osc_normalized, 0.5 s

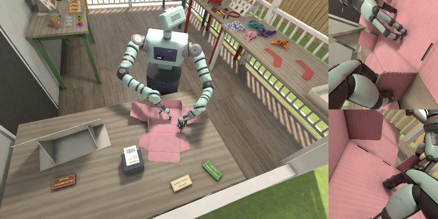R 527 67 812, 1 1 -100, 40 92 1, 81, tips 12 -9 104, 17 87 105, 2 90 104. L 634 199 843, 40 4 -91, -13 99 -1, 0, tips 13 -31 104, 18 -42 105, 3 -44 104. Base. Camera 1263 75 1839, -61 -2 -79, -12 99 7

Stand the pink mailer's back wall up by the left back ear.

[0.000, 0.000, 0.000, 0.000, 0.000, 0.000, -1.00, 0.000, 0.000, 0.000, 0.000, 0.000, 0.000, 0.000, 0.000, 0.000, -0.058, -0.009, 0.059, -0.007, 0.036, 0.002, 0.99, 0.000, 0.000, 0.000, 0.000, 0.000, 0.000, 0.000, 0.000, 0.000, 0.000, 0.000, 0.000]
